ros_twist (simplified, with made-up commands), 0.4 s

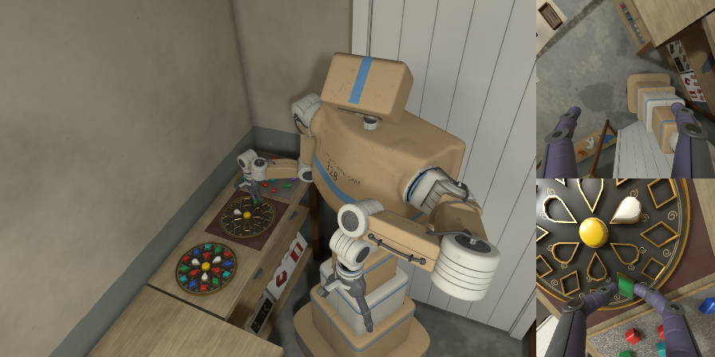R 183 -505 791, 0 1 -100, -1 -100 -1, 18, tips 0 -17 145, 0 18 146. L 313 264 1110, 0 0 -100, 0 -100 0, 126, tips 0 75 146, 0 -74 147. Base. Camera 662 647 2001, -33 -68 -66, -84 52 -12

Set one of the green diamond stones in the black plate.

right_twist: {linear: {x: -0.001, y: 0.000, z: -0.001}, angular: {x: 0.00, y: 0.00, z: 0.00}}
right_gripper: {position: 0.027}
right_thumb: {thumb_x: 0.000, thumb_y: -0.017, thumb_z: 0.002}
right_index: {index_x: 0.000, index_y: 0.015, index_z: 0.002}
left_twist: {linear: {x: 0.000, y: 0.000, z: 0.000}, angular: {x: 0.00, y: 0.00, z: 0.00}}
left_gripper: {position: 0.126}
left_thumb: {thumb_x: 0.000, thumb_y: 0.000, thumb_z: 0.000}
left_index: {index_x: 0.000, index_y: 0.000, index_z: 0.000}
cmd_vel: {linear: {x: 0.000, y: 0.000}, angular: {z: 0.000}}
